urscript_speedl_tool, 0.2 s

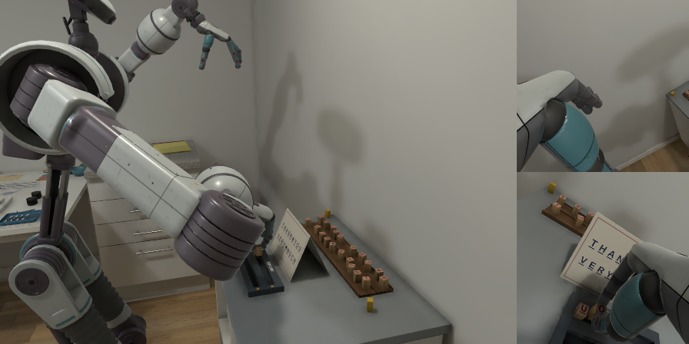R -19 553 1038, 1 100 0, 99 -1 16, 4, tips 21 41 153, 24 74 155, 9 56 79. L -153 36 1560, 0 100 0, -97 0 -22, 119, tips 21 14 152, 30 -130 154, 6 -130 154. Base. Camera 619, -1 30 95, 100 3 0

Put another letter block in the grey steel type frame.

speedl(in_tool([0.007, 0.000, 0.049, 0.00, 0.00, 0.00]), a=5) # right
rq_move(255) # right
set_thumb([0.006, 0.001, 0.001]) # right
set_index([0.000, 0.000, 0.000]) # right
set_middle([0.000, 0.000, 0.000]) # right
speedl(in_tool([0.000, 0.000, 0.000, 0.00, 0.00, 0.00]), a=5) # left
rq_move(0) # left
set_thumb([0.000, 0.000, 0.000]) # left
set_index([0.000, 0.000, 0.000]) # left
set_middle([0.000, 0.000, 0.000]) # left
set_base([0.000, 0.000, 0.00])
